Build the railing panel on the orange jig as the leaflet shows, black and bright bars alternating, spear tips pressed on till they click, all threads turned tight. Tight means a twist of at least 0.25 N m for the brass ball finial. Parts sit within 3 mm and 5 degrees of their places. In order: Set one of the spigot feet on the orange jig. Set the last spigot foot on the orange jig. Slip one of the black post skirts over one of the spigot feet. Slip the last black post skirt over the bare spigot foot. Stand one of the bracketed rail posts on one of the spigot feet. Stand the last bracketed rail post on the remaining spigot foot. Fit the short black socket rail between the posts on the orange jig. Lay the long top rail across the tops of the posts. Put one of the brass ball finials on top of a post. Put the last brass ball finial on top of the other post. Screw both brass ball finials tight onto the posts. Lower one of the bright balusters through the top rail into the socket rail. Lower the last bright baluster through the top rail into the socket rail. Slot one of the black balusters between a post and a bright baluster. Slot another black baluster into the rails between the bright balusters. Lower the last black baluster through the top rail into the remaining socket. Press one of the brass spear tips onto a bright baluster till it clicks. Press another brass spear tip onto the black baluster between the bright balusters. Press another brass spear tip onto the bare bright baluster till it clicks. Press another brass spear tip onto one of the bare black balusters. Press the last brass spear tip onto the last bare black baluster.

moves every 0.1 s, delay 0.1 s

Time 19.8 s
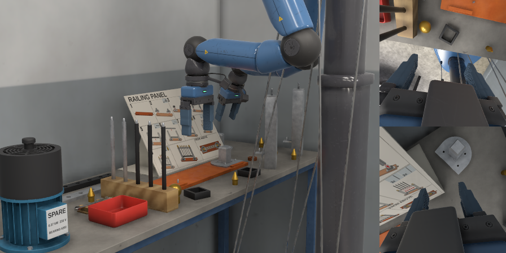C509 R535581799474591532578501562060e595516715 L506568645500600500560500580094e568506595

R498495547504467504500
R499496539503473504500
R500497529502480503500
R500498515501489501500
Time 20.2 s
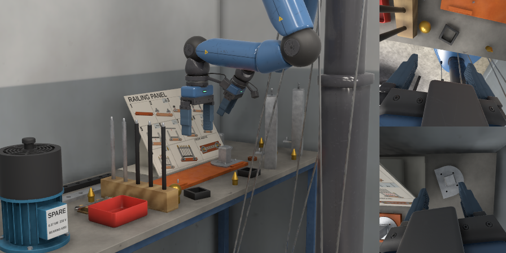C509 R534579821454587518538500593060e588510739 L506567645500600500560500580094e568506595

R501499503500496500500
R501499499
hold
hold
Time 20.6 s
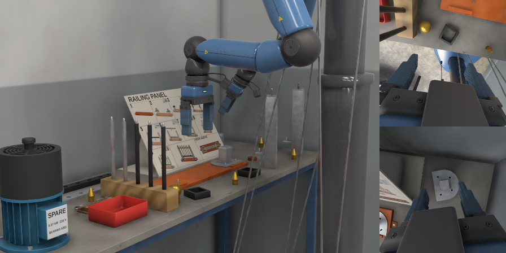C509 R535578823453587515531501595060e588509741 L506568645500600500560500580094e568506595

hold
R499501500
hold
hold
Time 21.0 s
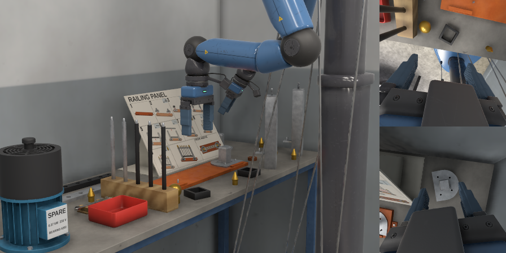C509 R534579823453587515531501595060e588509741 L506568645500600500560500580094e568506595

hold
R500502500 L500502500
R500509500e500509500 L500509500e500509500
R500517500e500518499 L500517500e500518500
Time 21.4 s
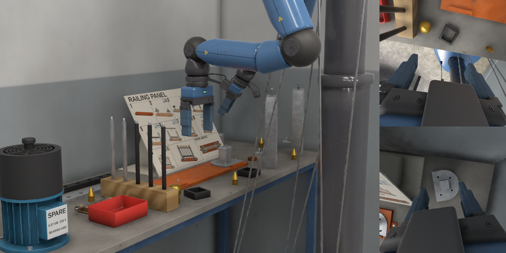C509 R534580823453587515531500595060e588511741 L506569645500600500560500580094e568507595

R500523500e500522499 L500522500e500522500
R500523500e500521500 L500523500e500521500
R500521500e500520500 L500522500e500520500
R500516500e500520499 L500516500e500520500
